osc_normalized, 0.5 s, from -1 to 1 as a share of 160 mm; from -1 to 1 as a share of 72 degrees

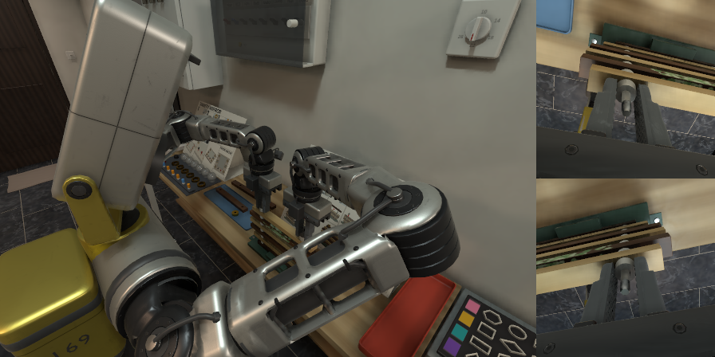R 408 -91 952, 0 0 -100, 2 -100 0, 19. L 405 70 951, 0 -1 -100, 2 -100 1, 19. Base. Camera 22 -416 1425, 55 66 -52, 76 -65 -1

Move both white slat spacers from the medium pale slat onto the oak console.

[0.000, 0.000, 0.117, 0.000, 0.000, 0.000, 0.76, 0.001, 0.001, 0.122, 0.000, 0.000, 0.000, 0.76, 0.000, 0.000, 0.000]
